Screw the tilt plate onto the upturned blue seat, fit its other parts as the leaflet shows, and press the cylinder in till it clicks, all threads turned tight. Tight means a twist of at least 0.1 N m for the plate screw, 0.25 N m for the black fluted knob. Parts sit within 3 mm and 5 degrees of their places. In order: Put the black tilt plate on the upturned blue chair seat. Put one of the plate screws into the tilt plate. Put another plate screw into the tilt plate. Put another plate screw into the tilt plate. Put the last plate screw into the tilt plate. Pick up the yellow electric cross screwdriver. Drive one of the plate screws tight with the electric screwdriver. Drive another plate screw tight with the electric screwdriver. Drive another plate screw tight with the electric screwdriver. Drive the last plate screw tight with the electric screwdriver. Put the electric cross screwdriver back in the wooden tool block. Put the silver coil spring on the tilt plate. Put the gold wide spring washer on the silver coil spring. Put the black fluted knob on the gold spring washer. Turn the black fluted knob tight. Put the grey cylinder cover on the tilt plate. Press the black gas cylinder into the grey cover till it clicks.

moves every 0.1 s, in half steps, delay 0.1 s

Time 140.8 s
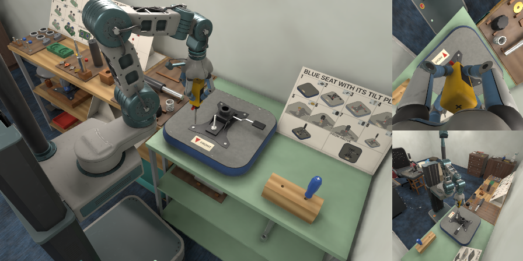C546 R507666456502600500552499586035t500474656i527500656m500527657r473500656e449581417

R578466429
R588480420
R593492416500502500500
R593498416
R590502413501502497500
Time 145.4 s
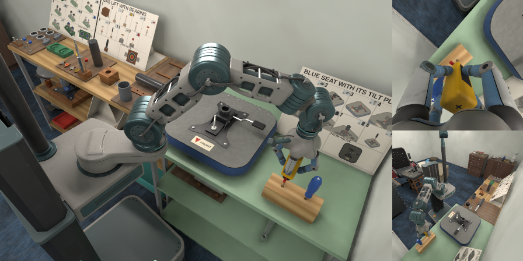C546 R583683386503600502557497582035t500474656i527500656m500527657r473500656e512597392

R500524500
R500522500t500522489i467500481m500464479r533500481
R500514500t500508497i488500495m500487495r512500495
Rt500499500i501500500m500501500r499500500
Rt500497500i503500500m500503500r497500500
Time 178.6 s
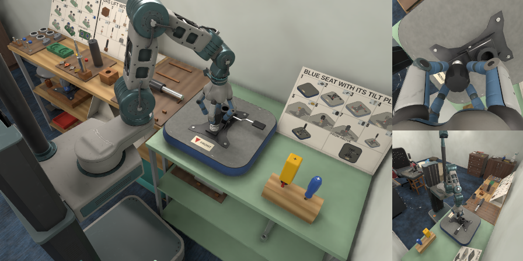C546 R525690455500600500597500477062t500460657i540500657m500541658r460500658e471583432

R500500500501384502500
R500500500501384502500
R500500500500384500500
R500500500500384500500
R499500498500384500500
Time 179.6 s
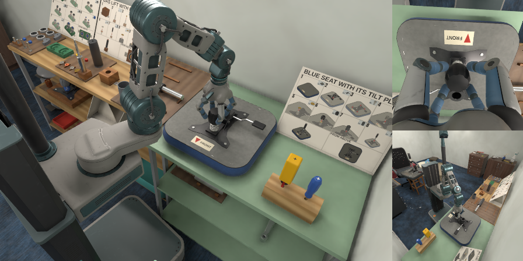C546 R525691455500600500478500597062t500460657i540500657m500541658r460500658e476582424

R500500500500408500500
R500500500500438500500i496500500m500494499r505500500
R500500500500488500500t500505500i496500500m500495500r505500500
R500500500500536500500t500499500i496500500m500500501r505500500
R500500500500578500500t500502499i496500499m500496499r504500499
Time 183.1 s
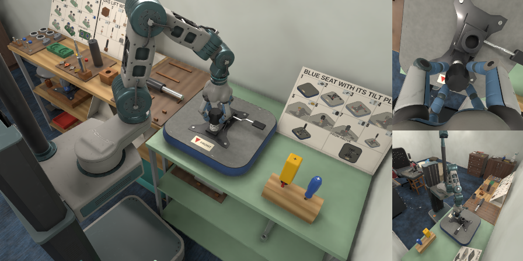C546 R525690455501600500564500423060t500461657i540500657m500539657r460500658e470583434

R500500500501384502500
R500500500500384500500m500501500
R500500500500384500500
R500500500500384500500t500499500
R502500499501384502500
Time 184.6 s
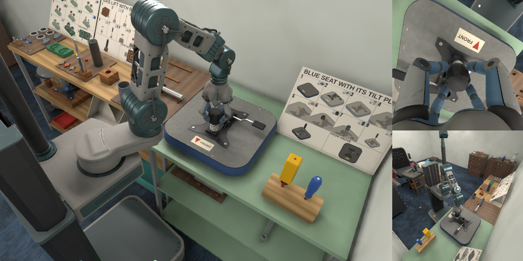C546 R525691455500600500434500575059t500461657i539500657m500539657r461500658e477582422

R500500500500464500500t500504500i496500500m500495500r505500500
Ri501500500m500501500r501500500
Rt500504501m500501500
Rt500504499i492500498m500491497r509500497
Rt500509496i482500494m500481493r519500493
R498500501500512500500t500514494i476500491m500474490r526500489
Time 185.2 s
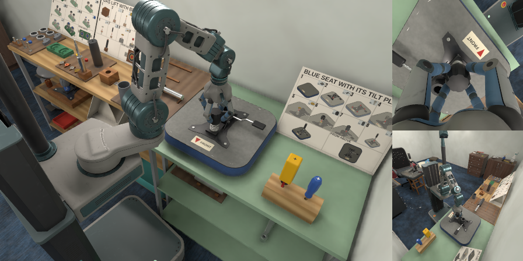C546 R525690455500600500418500558053t500465658i537500657m500537658r464500658e478582421

R500498500500536500500m500476491
R500498500500564500500t500513495r524500490
R500498500500592500500
R500498500500610500500
R500498500500616500500
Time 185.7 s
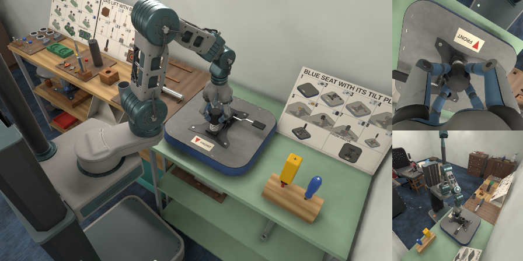C546 R525691455500600500442500582050t500466657i535500657m500535657r466500657e477582422

R498498501500618500500
R499498503499616498500
R501498502498616501500
R501498502500616500500
R501498502500616500500
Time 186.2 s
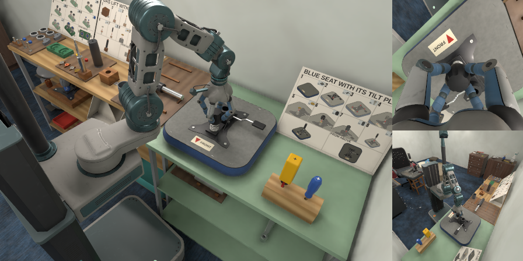C546 R525691455500600500552500585050t500466656i535500657m500535657r466500657e475582427

R501498502499616498500
R501498502500616500500
R501498502500616500500
R501498502500616500500
R501498502498616501500
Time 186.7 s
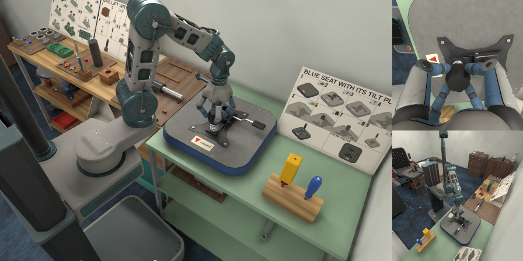C546 R525691455500600500600500496050t500466656i535500657m500535657r466500657e472583431

R501498502498616501500m499477491
R503498501499616498500i479499492m499477491
R503498501499616498500i479499492m499477491
R503498501500616500500i479499492m499477491
R503498501500616500500i479499492m498477491r524499490
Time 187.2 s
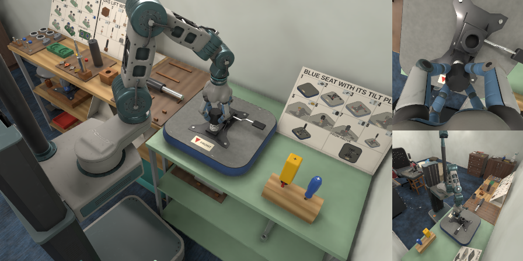C546 R525691455500600500545500411050t500466656i535500657m500535657r466500657e470583435

R502496499499618498500i479499492m498477491r524499490
R502496499499604498500t500506498i489500496m499488496r512500496
R502498499500580500500t500500499i499500500m500499500r499500500
Rt500498500i502500500m500502500r498500500
R500498500500488500500t500496500i504500500m500504500r496500500
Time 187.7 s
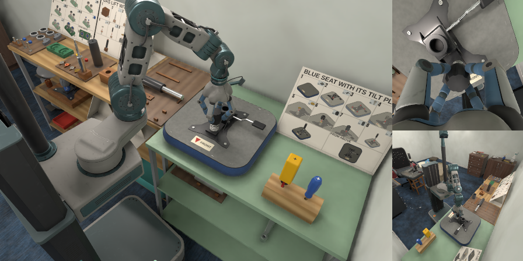C546 R525691455500600500453500412052t500465656i536500657m500536657r465500658e469584437

R500498500500442500500
R500500500500408500500t500498500i502500500
R500500500500390500500t500499500i501500500r498500500
R500500500500384500500t500499501m500501500r498500500
R499500498501382502500t500498501i501500501
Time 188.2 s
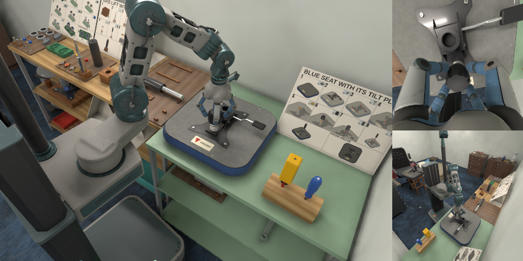C546 R525690455500600500505500400059t500462656i539500657m500540657r461500658e469584436

R500500500501382502500
R500500500501384502500
R500500500500384500500i501500500
R500500500500384500500
R500500500500384500500
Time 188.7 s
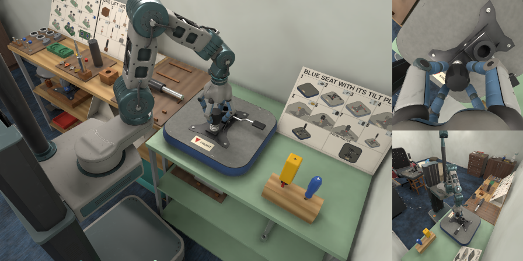C546 R525690455500600500590500457062t500460657i540500658m500540658r460500658e471583433

R500500500501384502500
R500500500501384502500
R499500498500384500500
R500500500500384500500
R500500500501384502500
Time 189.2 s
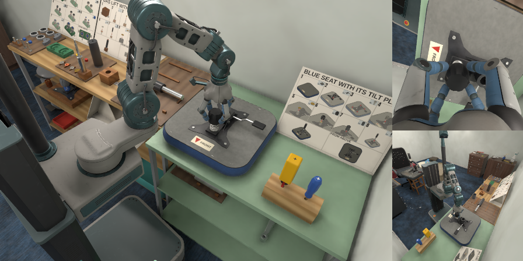C546 R525691455500600500581500558062t500460657i541500658m500540658r460500658e473582429

R500500500501384502500
R499500498500384500500
R498500501500384500500
R500500500500384500500
R500498500500384500500
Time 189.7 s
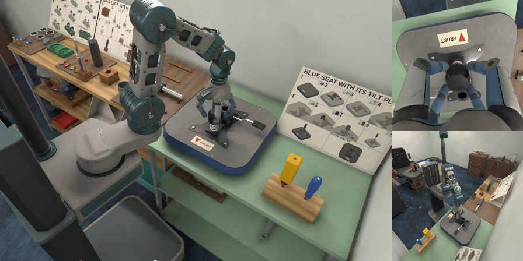C546 R525691455500600500488500599062t500460657i541500658m500540658r460500658e476582424

R500498500500398500500t500505500i495500500m500495500r505500500
R500500500500420500500
R500502500500462500500t500505500i495500500m500495500r505500500
R500500500500512500500t500501500i495500500m500499500r505500500
R500500500500558500500t500502499i496500499m500496499r504500499
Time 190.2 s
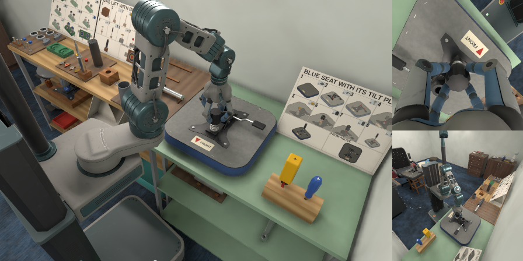C546 R525690455500600500422500562054t500464658i537500658m500537658r463500658e478582421

R500500500500594500500t500508497i487500496m500487496r513500496
R500500500500612500500t500514495i479500492m500478492r521500492
R500500500500616500500t500515494i476500490m500476490r523500490
R500498500500616500500
R501498502500616500500t500514495
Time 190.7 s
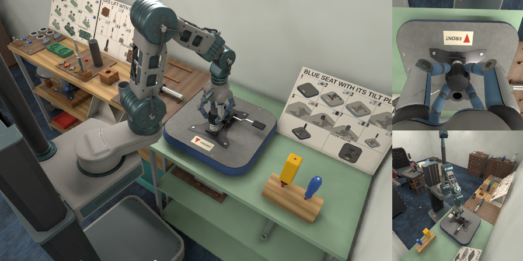C546 R525691455500600500491500600050t500466657i535500657m500535657r466500657e476582424

R501498502499616498500
R501498502499616498500
R501498502500618500500
R501498502500616500500
R501498502500616500500
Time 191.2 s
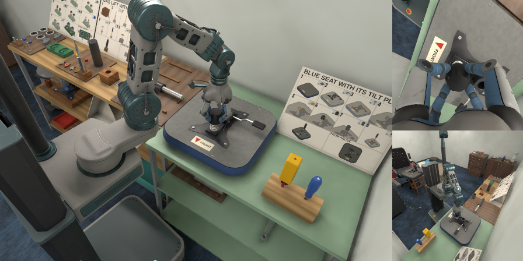C546 R525691455500600500583500556050t500466657i535500657m500535657r466500657e474582428

R501498502500616500500
R501498502500616500500
R501498502497616499500
R501498502497616499500
R501498502500616500500
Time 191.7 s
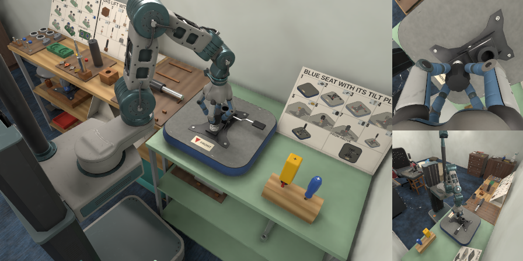C546 R525691455500600500589500455050t500466656i535500657m500535657r466500657e471583433

R502498499500616500500
R500498500500616500500
R501498502499616498500
R500498500499616498500
R500498500500604500500t500507498i488500496m500488496r512500496
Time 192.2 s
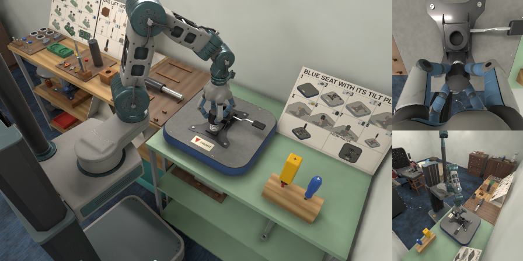C546 R525691455500600500514500401050t500466656i535500657m500535657r466500657e470584436

R500498500500582500500t500499500i499500500m500499500r499500500
R500498500498552501500t500498500i502500500m500502500r498500500
Rt500496500i504500500m500504500r496500500
R500498500500504500500
Rt500499500
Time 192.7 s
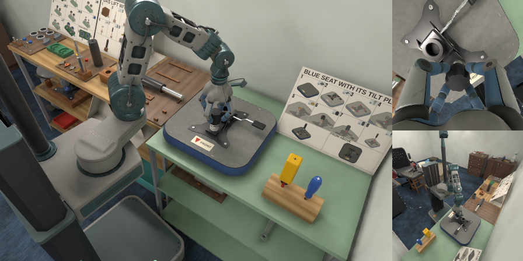C546 R525691455500600500445500417055t500464657i537500658m500537658r463500658e469584438

Rt500499500r498500500
R500500500500496500500t500499500i501500500m500501500
R500500500500476500500t500498501i501500500
R500500500500452500500r499500500
R500500500500422500500
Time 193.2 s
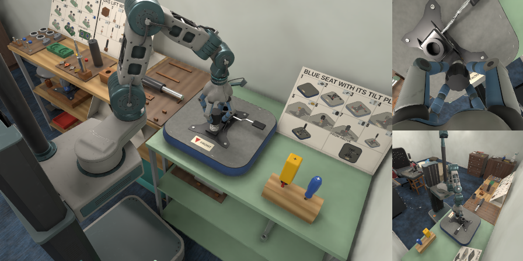C546 R525690455500600500450500413060t500461657i540500657m500540657r460500658e469584437

R500500500500398500500
R500500500501386502500
R500500500501384502500
R502500499500384500500
R500500500500384500500
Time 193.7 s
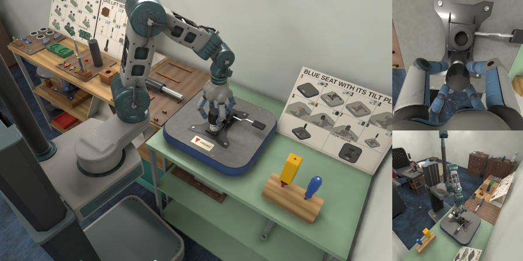C546 R525690455500600500537500407062t500460658i540500657m500540657r460500658e470583435

R500500500501382502500
R500500500501384502500
R501500497500384500500
R499500498500384500500
R500500500501384502500
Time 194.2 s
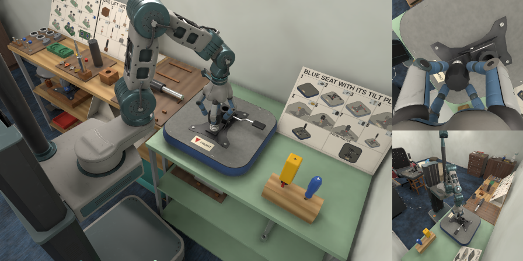C546 R525690455500600500599500487062t500460658i540500657m500540657r460500658e472583432

R500500500501384502500
R500500500500384500500
R500500500500384500500
R500500500501384502500
R500500500501384502500
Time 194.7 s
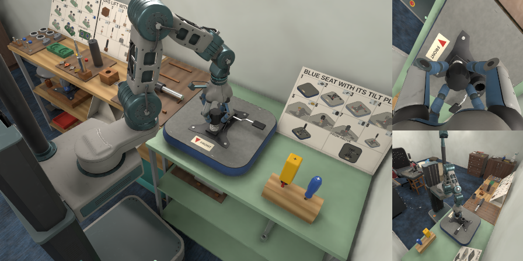C546 R525690455500600500559500581062t500460658i540500657m500540657r460500658e474582427

R500500500500384500500
R500500500500384500500
R500500500500384500500
R500500500500388500500t500506500i495500500m500495500r505500500
R499500498500408500500
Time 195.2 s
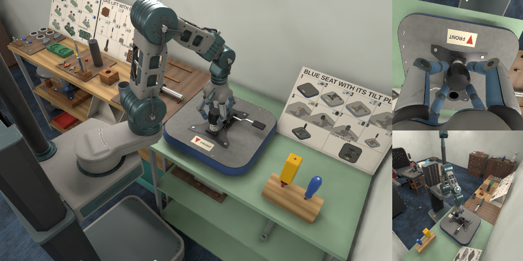C546 R525691455500600500458500591062t500460658i540500657m500540657r460500658e477582423

R500498500501438502500t500506500i495500500m500495500r505500500
R500498500501488502500t500506500i495500500m500495500r505500500
R500500500500536500500t500501500i499500500m500500499r505500500
R500500500499578498500t500504498i495500498m500494498r505500498
R500500500499604498500t500510496i486500495m500485495r514500495
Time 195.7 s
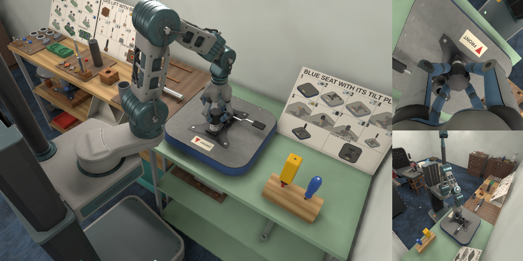C546 R525690455500600500429500571052t500465658i536500658m500536658r465500658e478582421

R500500500500616500500t500516494i477500491m500477491r522500491
R501500502500618500500t500516493i476500490m500476490r523500490
R501498502500616500500t500516494m500477491
R501498502499616498500
R501498502499616498500r522500491
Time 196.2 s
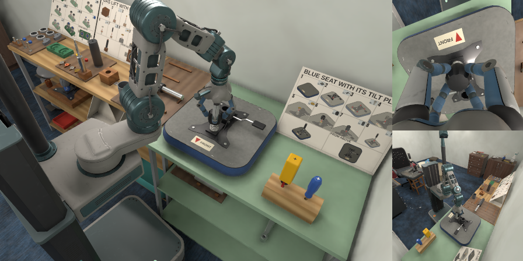C546 R525691455500600500523500597049t500467657i534500657m500535657r466500657e476582425

R501498502500616500500i477500491
R501498502500616500500
R501498502500616500500
R501498502499616498500
R501498502499616498500
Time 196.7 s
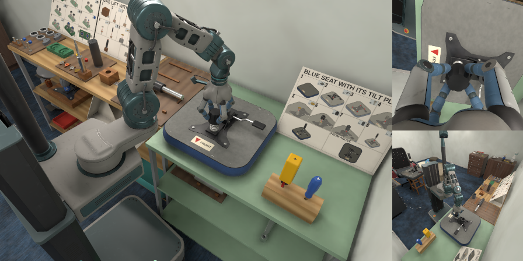C546 R525691455500600500593500537049t500467657i534500657m500535657r466500657e473582430

R503498501500616500500
R503498501500616500500
R503498501500616500500
R503498501500618500500
R503498501498616501500
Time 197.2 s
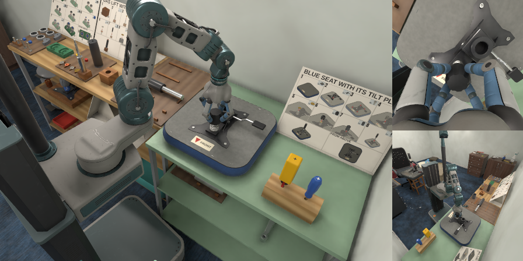C546 R525691455500600500571500429049t500467657i534500657m500535657r466500657e471583434

R500498500497616499500
R500498500499616498500
R500498500500612500500t500511496i483500494m500482494r517500494
R500498500500592500500t500504499i494500498m500494498r506500498
R500498500500564500500t500499500i501500500m500501500r499500500
